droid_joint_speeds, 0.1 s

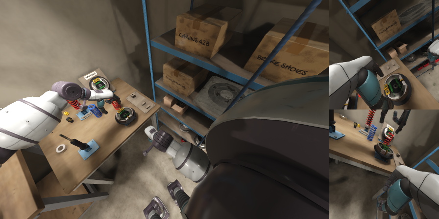R joints -10 13 -18 131 -14 -71 29, 395 -132 766, 1 0 -100, 99 -10 1, 19, tips 21 30 153, 23 85 155, 9 54 93. L joints 75 35 -75 96 81 -56 -22, 664 -19 936, -1 -1 -100, -24 97 -1, 53, tips 22 -8 153, 21 -108 155, 8 -54 93. Torso joints 540. Base. Camera 124 -43 1507, 46 -34 -82, -59 -81 0

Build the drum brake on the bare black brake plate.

done
